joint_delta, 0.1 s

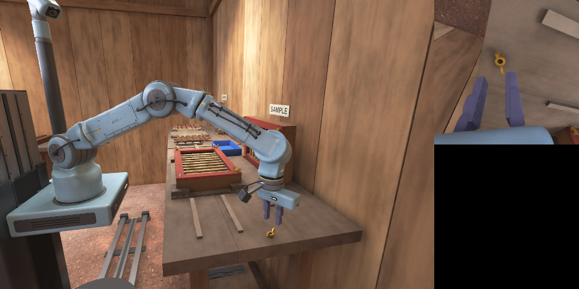R joints 28 60 0 59 -20 72 -80, 654 -315 63, 0 0 -100, -53 85 0, 26. Torso joints 498. Base. Camera 403 -790 391, 21 95 -23, 98 -21 0

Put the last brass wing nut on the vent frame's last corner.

R500509501505505484507500 B500500500
